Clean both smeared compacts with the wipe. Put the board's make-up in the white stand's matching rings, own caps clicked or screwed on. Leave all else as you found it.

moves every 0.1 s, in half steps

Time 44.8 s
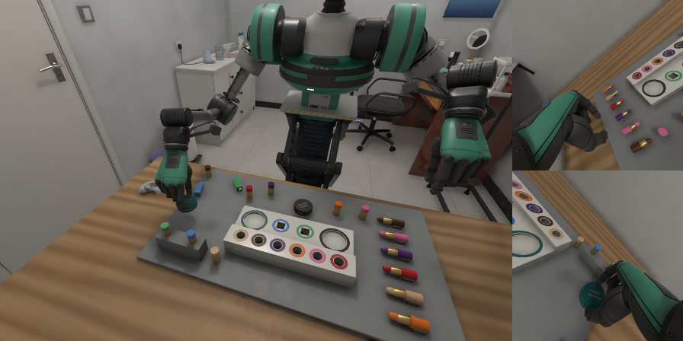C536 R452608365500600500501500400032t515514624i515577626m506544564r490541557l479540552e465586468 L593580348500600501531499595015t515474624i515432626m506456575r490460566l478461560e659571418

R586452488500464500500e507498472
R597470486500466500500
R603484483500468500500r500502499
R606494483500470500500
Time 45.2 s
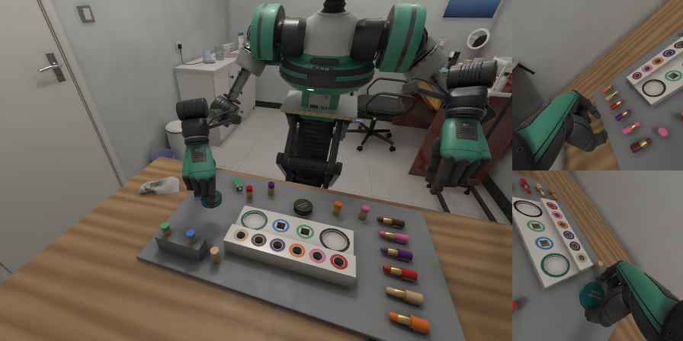C536 R471602362500600500524500403032t515514624i515577626m506545563r490543556l478541551e467586463 L593580348500600501531499595015t515474624i515432626m506456575r490460566l478461560e659571418

R606504483500470500500
R604510485501470499500
R594520485501470499500
R580530487499470499500
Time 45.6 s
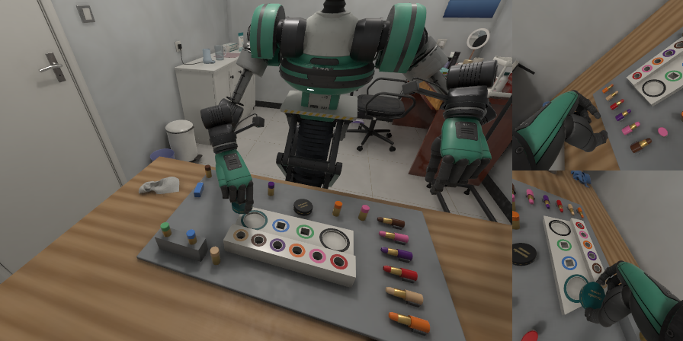C536 R491605359500600500543500410032t515514624i515577626m506545563r490543556l478541551e472586458 L593580348500600501531499595015t515474624i515432626m506456575r490460566l478461560e659571418

R557538492499476499500
R531538496500484500500
R510528499500492500500
R501514501
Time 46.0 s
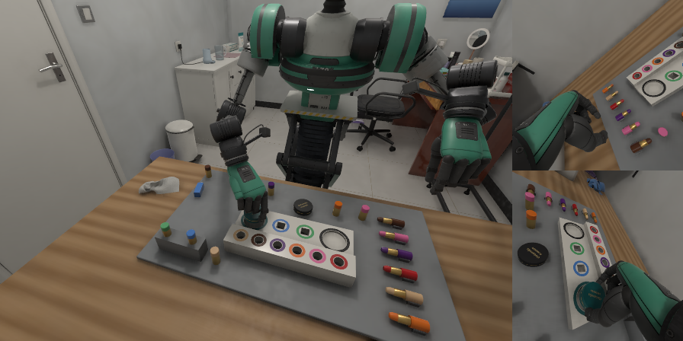C536 R497612358500600500553500415032t515514624i515577626m506545563r490543556l478541551e474587456 L593580348500600501531499595015t515474624i515432626m506456575r490460566l478461560e659571418

hold
hold
hold
hold
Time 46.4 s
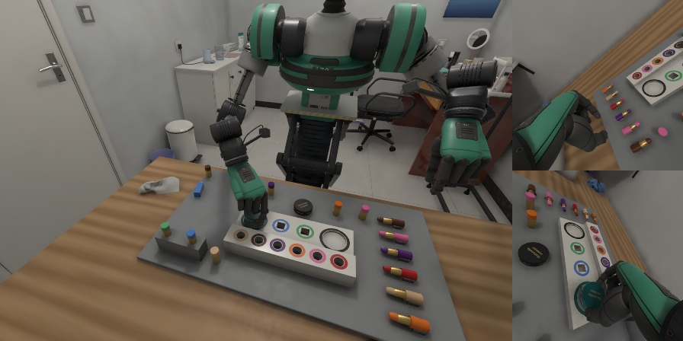C536 R497612358500600500552500415032t515514624i515577626m506545563r490543556l478541551e475587457 L593580348500600501531499595015t515474624i515432626m506456575r490460566l478461560e659571418

R499504499500500497500
R499510496
R499514496500500497500
R499512499
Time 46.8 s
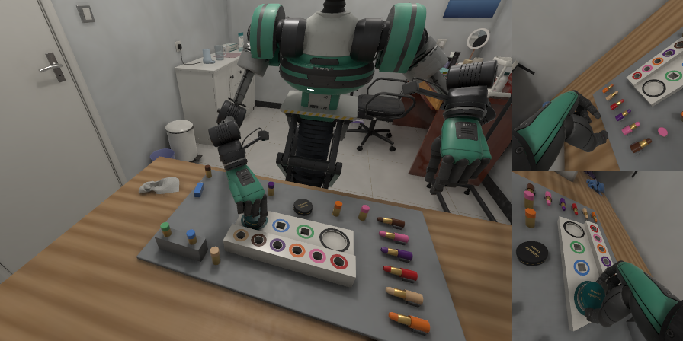C536 R497614357502600500552499415032t515514624i515577626m506545563r490543556l478541551e475588457 L593580348500600501531499595015t515474624i515432626m506456575r490460566l478461560e659571418

R500512500
R500512500
hold
hold
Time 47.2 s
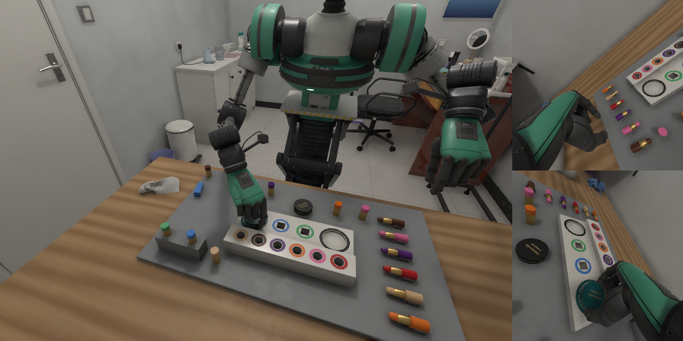C536 R497616357502600500552499415032t515514624i515577626m506545563r490543556l478541551e475588457 L593580348500600501531499595015t515474624i515432626m506456575r490460566l478461560e659571418

hold
hold
hold
R500500500t500508499i501492499
